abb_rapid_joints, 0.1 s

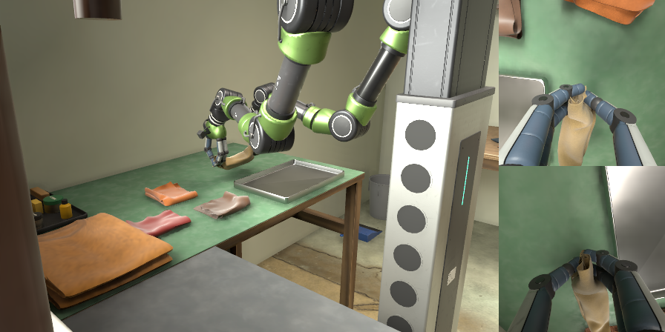R joints -2 20 87 -8 -68 -168, 654 -212 85, -1 0 -100, -99 16 1, 0, tips 0 -7 146, 12 11 147, -12 11 148. L joints -25 28 75 -19 -67 -150, 655 -8 85, 0 0 -100, 100 6 0, 0, tips 0 8 146, 12 -4 146, -12 -7 148. Torso joints 602. Base. Camera -462 975 534, 66 -68 -30, -72 -69 -1
T_ROB_R: MoveAbsJ [-2.2,20.2,87.2,-7.6,-68.1,-168.4], vmax, fine, tool0;
T_ROB_R: g_MoveTo 0.5;
T_ROB_R: Set_thumb [0.0,-6.9,145.9];
T_ROB_R: Set_index [11.5,10.7,147.0];
T_ROB_R: Set_middle [-11.5,10.8,147.9];
T_ROB_L: MoveAbsJ [-24.8,28.0,74.8,-19.2,-67.2,-149.8], vmax, fine, tool0;
T_ROB_L: g_MoveTo 0.0;
T_ROB_L: Set_thumb [0.0,8.1,145.9];
T_ROB_L: Set_index [11.5,-4.5,146.5];
T_ROB_L: Set_middle [-11.5,-6.9,148.0];
Set_torso [601.7];
Set_base [0.0,0.0,0.0];

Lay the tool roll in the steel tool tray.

T_ROB_R: MoveAbsJ [-0.8,17.6,91.1,-7.4,-69.5,-168.6], vmax, fine, tool0;
T_ROB_R: g_MoveTo 0.0;
T_ROB_R: Set_thumb [0.0,12.3,136.2];
T_ROB_R: Set_index [11.5,-4.1,140.2];
T_ROB_R: Set_middle [-11.5,-6.3,140.7];
T_ROB_L: MoveAbsJ [-26.9,26.3,77.8,-20.0,-69.0,-148.7], vmax, fine, tool0;
T_ROB_L: Set_thumb [0.0,-10.7,136.3];
T_ROB_L: Set_index [11.5,8.6,140.1];
T_ROB_L: Set_middle [-11.5,10.7,139.8];
